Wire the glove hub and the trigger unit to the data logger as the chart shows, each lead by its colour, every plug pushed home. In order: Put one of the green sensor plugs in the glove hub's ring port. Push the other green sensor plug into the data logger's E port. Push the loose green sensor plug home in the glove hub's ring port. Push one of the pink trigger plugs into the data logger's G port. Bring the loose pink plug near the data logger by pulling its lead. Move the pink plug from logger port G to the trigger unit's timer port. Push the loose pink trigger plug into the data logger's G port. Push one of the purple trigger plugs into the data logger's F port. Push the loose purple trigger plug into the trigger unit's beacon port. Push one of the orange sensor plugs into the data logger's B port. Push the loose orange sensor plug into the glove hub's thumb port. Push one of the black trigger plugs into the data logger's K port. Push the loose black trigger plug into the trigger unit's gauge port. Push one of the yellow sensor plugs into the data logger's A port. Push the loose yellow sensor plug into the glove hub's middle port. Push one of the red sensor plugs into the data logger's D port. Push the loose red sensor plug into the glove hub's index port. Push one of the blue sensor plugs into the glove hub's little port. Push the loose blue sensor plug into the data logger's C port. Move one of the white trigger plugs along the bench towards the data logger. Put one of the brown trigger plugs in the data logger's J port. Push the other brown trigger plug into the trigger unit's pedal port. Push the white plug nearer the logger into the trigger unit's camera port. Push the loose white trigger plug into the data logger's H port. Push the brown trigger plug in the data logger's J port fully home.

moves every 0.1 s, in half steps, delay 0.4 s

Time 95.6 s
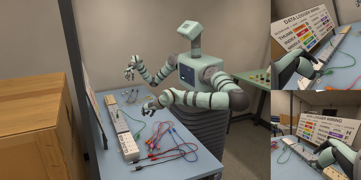C524 R487618576518577439416479449014t513521604i513558605m505537563e538649631 L508637468494597523598510483014t513479604i512442605m506464562e592592413

L482558520481508501500
L489544515487504501500
L495526509492502501500
L499510503
L503502501498502501500
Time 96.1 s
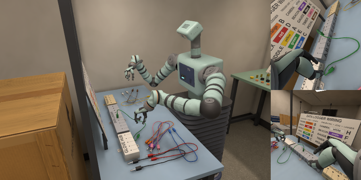C524 R487618576518577439416479449014t513521604i513558605m505537563e538649632 L499654476495599489595501470014t513479604i512442605m506464562e574604421

hold
L502496499500500500500
L502496499
hold
hold
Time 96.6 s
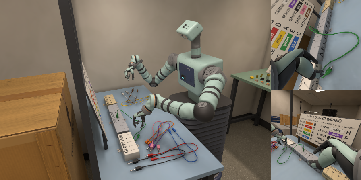C524 R487618576518577439416479449014t513521604i513558605m505537563e539649632 L497660477494598483595500468014t513479604i512442605m506464562e572606423

L503510497
L501524493500502500500
L498540490500504500500
L497550488500504500500
L501546491
L502534495501502502500
L502520499
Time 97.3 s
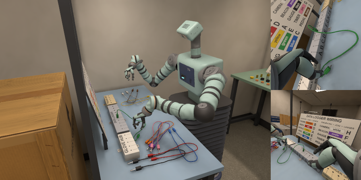C524 R487618576518577439416479449014t513521604i513558605m505537563e538649632 L497664476494598484594500467014t513479604i512442605m506464562e573609423

L503510501
hold
hold
hold
hold
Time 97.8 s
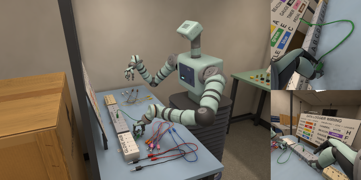C524 R487618576518577439416479449014t513521604i513558605m505537563e538649632 L497674475494599484594500465014t513479604i512442605m506464562e574614424

Lt500498500i500503500
Lt500496500i501505500
hold
Lt500496500i501505500
Lt500497500i500505500
Lt500497500i500505500
Lt499497500i500505500
Lt499498500
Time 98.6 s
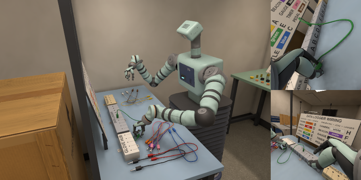C524 R487618576518577439416479449014t513521604i513558605m505537563e538649632 L497675475493599484594501465009t513476604i513446605m506464562e574615424

Lt500493498i501508497
Lt502484494i503516493m500500497
Lt503478491i504521490
L502492499i504519491
L503484501t503478491i504520491m500500497
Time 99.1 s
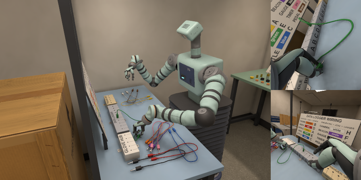C524 R487618576518577439416479449014t513521604i513558605m505537563e538649632 L497675475493599484594501465004t512474605i513451606m506464562e574615424

L509478505500492500500
L516476508500484500500m500500497
L528484515500476500500e495502504
L534496519500468500500m500500497
L526508515500472500500
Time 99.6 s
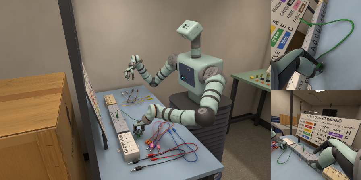C524 R487618576518577439416479449014t513521604i513558605m505537563e538649632 L497673475494599484594501466001t513472604i513453605m506463558e574614424

L515514511498484501500
L509514505497492499500m500499498
L504512500
hold
hold
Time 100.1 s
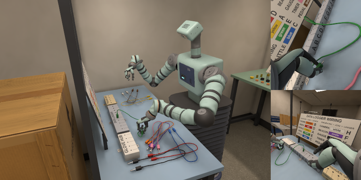C524 R487618576518577439416479449014t513521604i513558605m505537563e538649631 L503672479497599483599501489001t513472604i513453605m506463555e574617426

hold
hold
hold
L501498502
hold
hold
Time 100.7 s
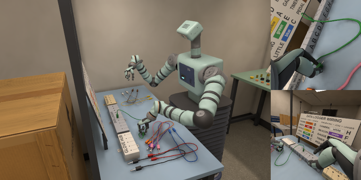C524 R487618576518577439416479449014t513521604i513558605m505537563e538649631 L504674479498598482600500491002t513472604i513453605m506462553e574619426

hold
Lt502489496i502510496
Lt500501500i500501500
Li500499500
Lt500501500i500498500
Lt500501500i500498500
Lt500502500i500498500
Lt500507500i499492500m500501503
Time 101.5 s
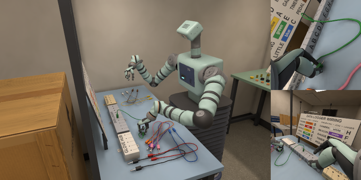C524 R487618576518577439416479449014t513521604i513558605m505537563e538649631 L504674479498598482600500491004t513473604i513452605m506462553e574619426

Lt500506500m500502504
Lt500504500m500501506
Lt500501500m500500503
Lt500499500m500500502
Lm499500502
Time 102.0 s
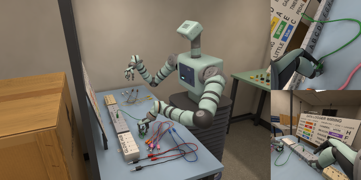C524 R487618576518577439416479449014t513521604i513558605m505537563e538649631 L504674479498598482600500491010t513478604i513447605m506463554e574619426

L502494499
L502490499
L503478501m500500502
L503462501
L502452499m500500502
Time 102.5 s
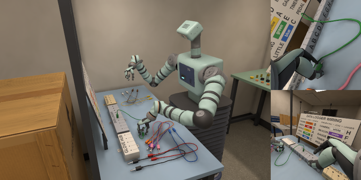C524 R487618576518577439416479449014t513521604i513558605m505537563e538649631 L504674479498598482600500491014t513479604i513442605m505464559e574619426

L502446499
L502450499m500499501
L501464502
L501478502
hold
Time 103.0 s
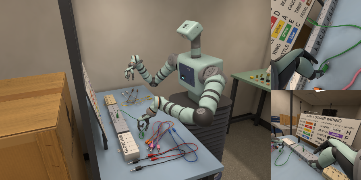C524 R487618576518577439416479449014t513521604i513558605m505537563e538649631 L504664479498598482600500491014t513479604i513442605m505464562e573613425

L502496499
hold
hold
L503486497506500500500
L501470493514500498500
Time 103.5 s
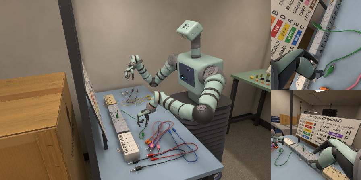C524 R487618576518577439416479449014t513521604i513558605m505537563e539649631 L504659479498598482600500491014t513479604i513442605m505463562e572611424

L501452487523498499500
L502436480534498499500
L503434475546498496500
L501444471554496495500
L501464471559496495500
L501486471559496497500
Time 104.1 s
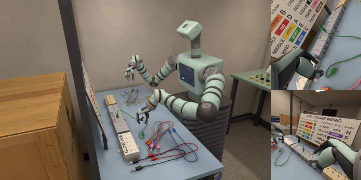C524 R487618576518577439416479449014t513521604i513558605m505537563e539649631 L504650477499600500600501492014t513479604i513442605m505463562e578604419

L500510474556496499500
L501532476549496499500
L502552478540496498500
L501564482532498500500
L501566487526498500500
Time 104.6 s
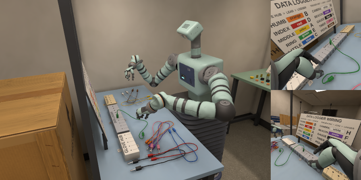C524 R487618576518577439416479449014t513521604i513558605m505537563e539649631 L504643471502586551600500495014t513479604i513442605m505463562e592603414

L503558490520498501500
L502542495513498499500
L503524497506500500500
L502510499503500501500
L503502501
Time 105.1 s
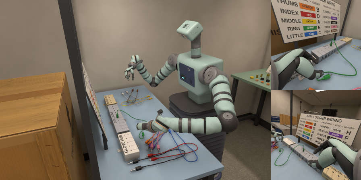C524 R487618576518577439416479449014t513521604i513558605m505537563e538649631 L503658467502567574600501497014t513479604i513442605m505463562e597620418

L503498501500500500500
hold
hold
hold
hold
